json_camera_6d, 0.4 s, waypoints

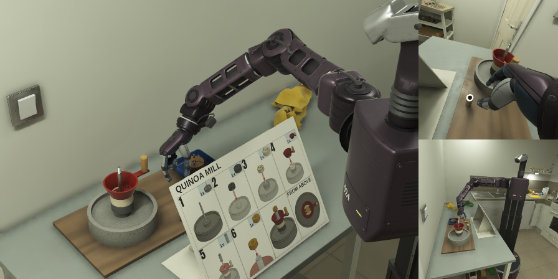R -81 92 1700, 15 96 22, -93 21 -30, 21, tips 13 16 105, 13 62 106, 5 37 63, -8 34 55, -18 33 50. Base. Camera 1175, 1 -82 -57
{"arm": {"position": [-0.081, 0.092, 1.700], "rotation": [0.340, 0.156, -0.927, -0.928, 0.214, -0.304], "gripper": 0.021, "thumb": [0.013, 0.016, 0.105], "index": [0.013, 0.062, 0.106], "middle": [0.005, 0.037, 0.063], "ring": [-0.008, 0.034, 0.055], "little": [-0.018, 0.033, 0.050]}, "base": [0.000, 0.000, 0.000]}

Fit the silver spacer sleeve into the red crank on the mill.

{"arm": {"position": [-0.081, 0.110, 1.707], "rotation": [0.439, 0.105, -0.892, -0.877, 0.268, -0.400], "gripper": 0.020, "thumb": [0.012, 0.016, 0.105], "index": [0.012, 0.062, 0.106], "middle": [0.005, 0.037, 0.062], "ring": [-0.008, 0.034, 0.056], "little": [-0.017, 0.033, 0.050]}, "base": [0.000, 0.000, 0.000]}
